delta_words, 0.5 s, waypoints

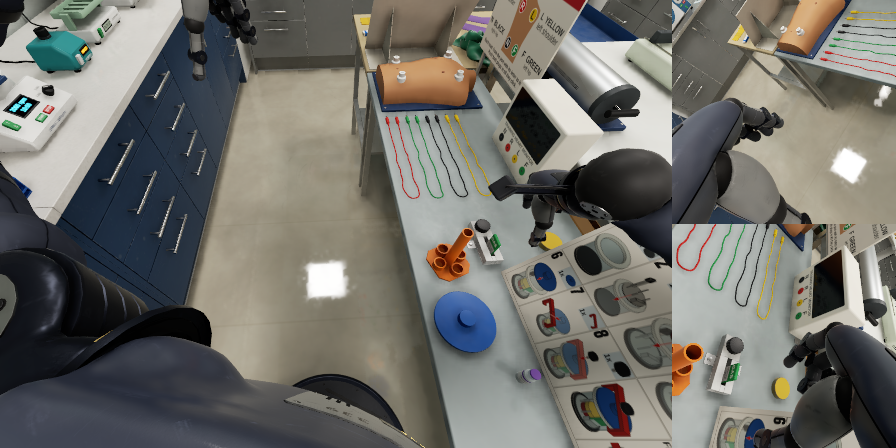R 345 412 294, 22 97 -6, 23 1 97, 45, tips 15 5 125, 15 88 125, 6 44 74, -10 40 66, -21 39 60. L -159 197 438, 0 100 0, -42 0 -91, 96, tips 15 12 123, 21 -106 124, 4 -106 125, -13 -107 122, -28 -104 102. Base. Camera 651, 0 82 57, 100 0 0

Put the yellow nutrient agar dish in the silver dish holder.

R right 91 down 48 away 56 tipaway 3 cw 33 tipleft 5 close 1t500500500i500500500m500500500r500500500l500500500 L right 0 B500500500
